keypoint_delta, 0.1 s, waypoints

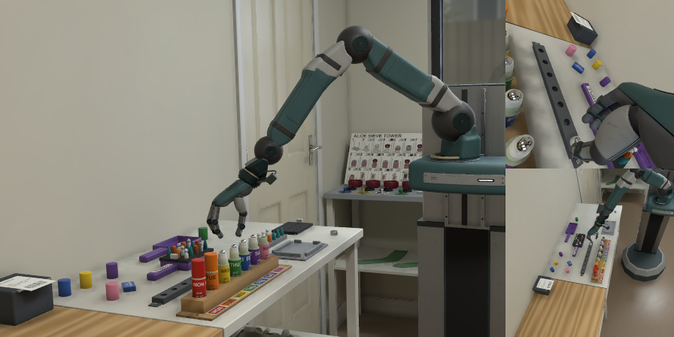R -76 380 1741, 0 100 0, -99 0 -14, 32, tips 15 23 125, 21 70 126, 4 70 125. Base. Camera 487, 0 12 99, 100 4 0

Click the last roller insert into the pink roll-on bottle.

R473548522495500500504500503t500501499i499500500m500500500
